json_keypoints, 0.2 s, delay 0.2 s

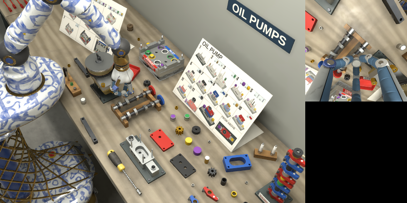R 405 -213 126, -1 1 -100, -21 98 1, 20, tips 0 -16 146, 16 8 146, -17 10 146. Base. Camera -70 -1153 1236, 37 55 -74, 84 -55 1
{"arm": {"points": [406.6, -214.1, 246.5, 409.6, -232.9, 126.3, 401.4, -193.9, 126.6], "thumb": [0.0, -16.4, 146.1], "index": [15.6, 8.2, 146.4], "middle": [-17.0, 10.0, 145.9]}, "base": [0.0, 0.0, 0.000]}

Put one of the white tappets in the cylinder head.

{"arm": {"points": [504.2, -162.8, 264.4, 507.9, -173.4, 144.2, 497.6, -150.2, 144.6], "thumb": [0.0, -4.6, 140.3], "index": [-0.7, -1.3, 136.7], "middle": [-0.6, 1.9, 137.3]}}
